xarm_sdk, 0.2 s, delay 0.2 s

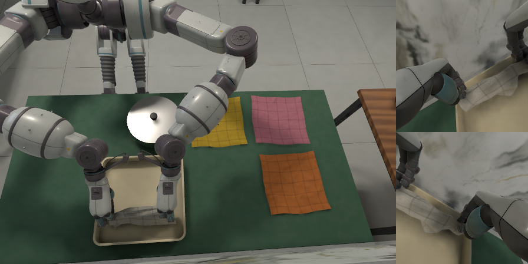R 911 74 902, 24 0 -97, 97 -1 24, 0, tips 21 48 152, 30 67 155, 7 69 154. L 911 277 914, 24 -1 -97, -97 1 -24, 0, tips 22 -53 151, 29 -70 154, 6 -67 153. Base. Camera 1040 332 1850, -42 8 -90, 7 100 5
right.set_servo_cartesian([910.6, 74.0, 901.8, 166.1, -0.3, 89.4])
right.set_gripper_position(0)
right.move_thumb(21.0, 48.1, 151.6)
right.move_index(30.2, 66.6, 154.7)
right.move_middle(6.6, 69.3, 154.3)
left.set_servo_cartesian([911.2, 277.1, 914.0, -166.0, -0.2, -90.7])
left.set_gripper_position(0)
left.move_thumb(22.1, -53.0, 151.0)
left.move_index(29.1, -70.2, 154.4)
left.move_middle(5.8, -67.2, 152.8)
base.move(0.0, 0.0, 0.0)

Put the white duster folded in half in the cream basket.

right.set_servo_cartesian([888.7, 72.4, 891.8, 162.8, -0.3, 89.5])
right.move_thumb(24.7, 72.4, 141.7)
right.move_index(28.9, 47.2, 146.1)
right.move_middle(6.5, 60.3, 150.2)
left.set_servo_cartesian([888.8, 279.6, 902.8, -162.8, 0.1, -90.8])
left.move_thumb(24.7, -74.6, 141.5)
left.move_index(28.8, -51.6, 146.5)
left.move_middle(6.2, -62.1, 150.6)
base.move(-0.1, 0.2, 0.0)
